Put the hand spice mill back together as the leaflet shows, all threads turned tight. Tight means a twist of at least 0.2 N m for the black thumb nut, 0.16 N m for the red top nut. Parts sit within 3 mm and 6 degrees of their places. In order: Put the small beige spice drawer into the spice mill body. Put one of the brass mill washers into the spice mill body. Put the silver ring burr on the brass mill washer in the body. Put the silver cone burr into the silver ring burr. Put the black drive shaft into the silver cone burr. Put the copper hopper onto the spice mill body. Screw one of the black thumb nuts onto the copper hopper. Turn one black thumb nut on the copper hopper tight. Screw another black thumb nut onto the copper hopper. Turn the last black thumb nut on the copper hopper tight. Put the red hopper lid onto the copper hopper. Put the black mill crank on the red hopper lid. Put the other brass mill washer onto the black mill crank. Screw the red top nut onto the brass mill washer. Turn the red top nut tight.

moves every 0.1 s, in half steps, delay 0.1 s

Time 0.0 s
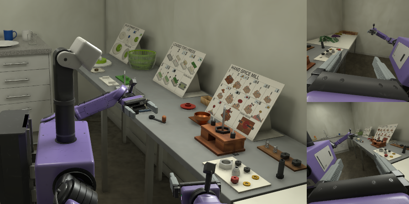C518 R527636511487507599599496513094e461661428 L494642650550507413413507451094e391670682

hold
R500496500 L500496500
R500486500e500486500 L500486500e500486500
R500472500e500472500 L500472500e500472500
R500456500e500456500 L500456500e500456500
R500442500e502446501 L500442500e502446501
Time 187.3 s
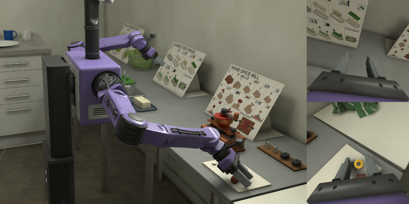C518 R592685590572566476469500405044e482624564 L513632829565567535548500412052e396614818

hold
R500502500500500500460
R500502500500500500460
R500502500500500500474
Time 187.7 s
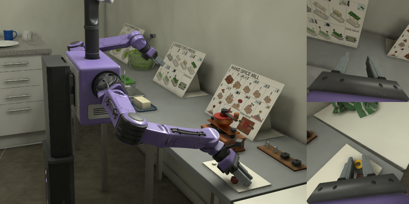C518 R592685590572565476469500405026e483624565 L513632829565567535548500412052e396614818

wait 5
R500490500
R500476500
R498450508
R491430520500496500500
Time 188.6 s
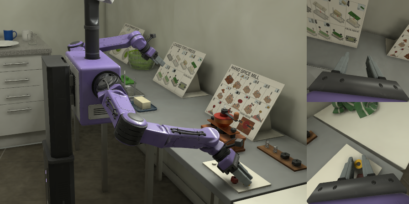C518 R592684590572565476469500405026e482624564 L513632829565567535548500412052e396614818

R482424547500490500500
R473428576500482500500
R465432604500476500500
R460434622500472500500
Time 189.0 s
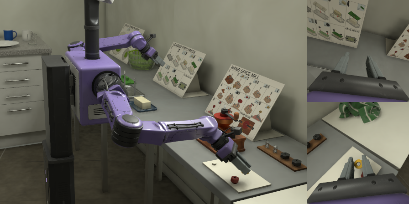C518 R590673596573565480473500404026e479625564 L513632829565567535548500412052e396614818

R458434631500470500500
R456434638500468500500
R462432640500466500500
R468432641500466500500
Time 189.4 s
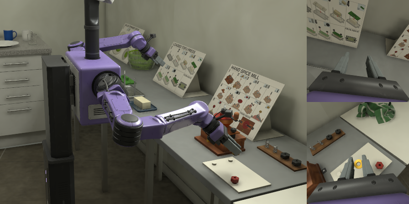C518 R584663615575565491488500401026e480624564 L513632829565567535548500412052e396614818

R477434642501466503500
R486432642502466501500
R494432644502466501500
R501432643500468500500
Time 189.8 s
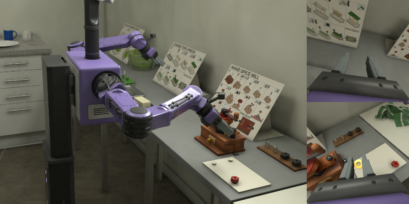C518 R579652637575566504506500400026e490618566 L513632829565567535548500412052e396614818

R507432644500468500500
R515432642500468500500
R518434641500468500500
R521438636502468501500e569436575
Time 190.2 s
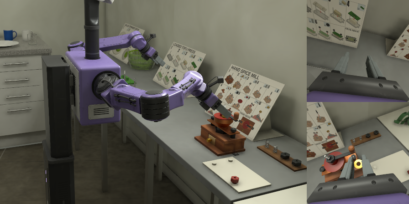C518 R580642660573566517523499403026e503604575 L513632829565567535548500412052e396614818

R518448620503472499500e557450568
R516464599503476499500
R512488567
R508510540501490498500
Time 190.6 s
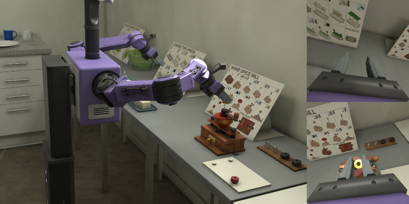C518 R583633679570566528538500407026e513595586 L513632830565567535548500412052e396614818

R505522521
R502522508
R501514503
hold
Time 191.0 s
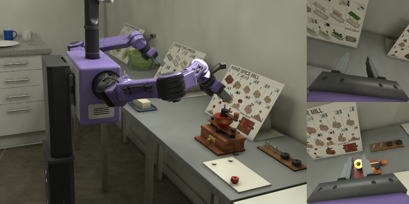C518 R584636685569565531542500409026e516594589 L513632829565567535548500412052e396614818

hold
hold
hold
R498506499
R498514499
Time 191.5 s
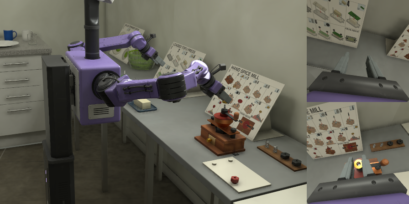C518 R584636685569565532542500409026e516594589 L513632829565567535548500412052e396614818

R498524499
R500530500
R500534500
R500534500
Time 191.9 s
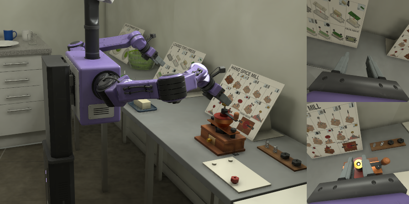C518 R583640685569565531542500409026e516595589 L513632829565567535548500412052e396614818

R500528500
R501520498
hold
hold
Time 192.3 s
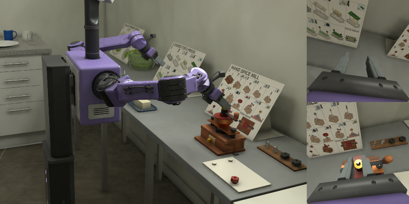C518 R584644685569565531542500409026e517596590 L513632829565567535548500412052e396614818

hold
hold
hold
hold
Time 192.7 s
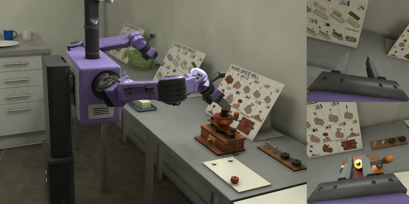C518 R583644685569565532542500409026e517597589 L513632829565567535548500412052e396614818

R500500500500500500517
hold
hold
hold
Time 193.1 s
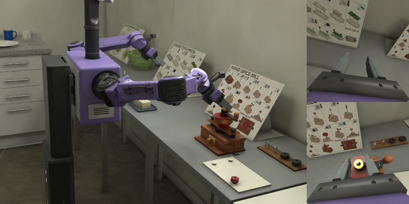C518 R584644685569565532542500409043e517597589 L513632829565567535548500412052e396614818

R498494499
R498482499
R498466495499498502500
R499450488498496504500
R499448472496494507500
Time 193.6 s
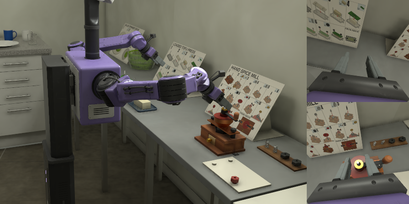C518 R583643685569565532542500409043e516596589 L513632829565567535548500412052e396614818

R498460449493488512500
R497480421490480519500
R494498395486474527500
R492514378482470529503
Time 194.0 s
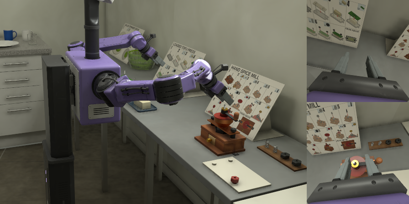C518 R583636678563570533547499412043e512596584 L513632830565567535548500412052e396614818

R492526369481468531500
R492538366479466532500
R491546364477466531500
R491554364475466530500
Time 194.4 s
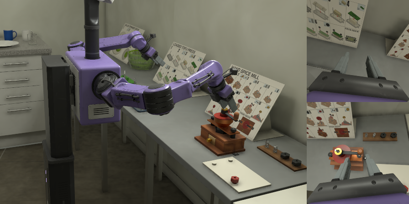C518 R582639659546582535561500421046e504602575 L513632829565567535548500412052e396614818

R490558361473466529500
R491562359472466528500
R491562359470466527500
R492564358469466524500
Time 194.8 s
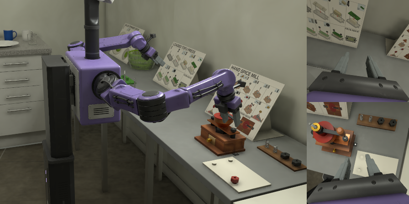C518 R581647637526592530575500433046e499607572 L513632829565567535548500412052e396614818

R492564358467466523500
R494564357466466521500
R494562358465468520500
R496562371467470516500
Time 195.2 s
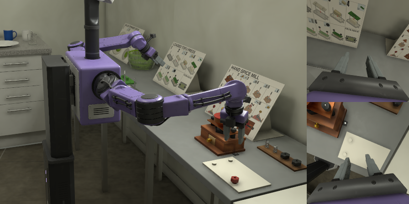C518 R580657616510598518586501449046e498609571 L513632829565567535548500412052e396614818

R495564389470476514500
R498562418477482508500
R499558447486488506500
R499548472
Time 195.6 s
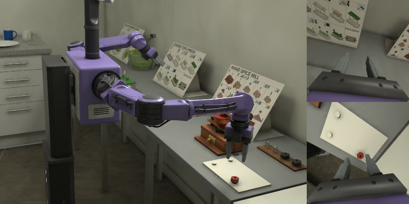C518 R579667597501600504592501462046e498609571 L513632829565567535548500412052e396614818

R499536488
R500522496
R499512497498500499500
hold
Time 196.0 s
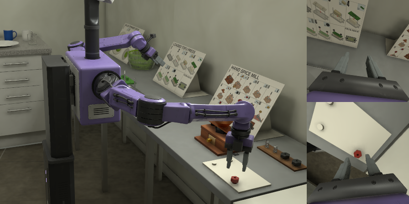C518 R579673594499600501593501464046e499610571 L513632829565567535548500412052e396614818

hold
hold
R500510500
R500522500500498500500
